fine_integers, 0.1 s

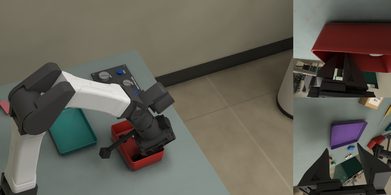R 231 -64 91, 26 53 -81, -35 83 44, 75. L 442 331 18, 46 -9 -89, 19 98 0, 18. Camera 38 -350 1120, 33 59 -74, 90 -42 6
23104,-6383,9073,-3960,26616,7298,7500,44196,33050,1780,2554,26470,-616,1798

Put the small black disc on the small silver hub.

23095,-6383,9070,-3962,26617,7298,7500,43705,32995,2473,2554,26600,-655,1418
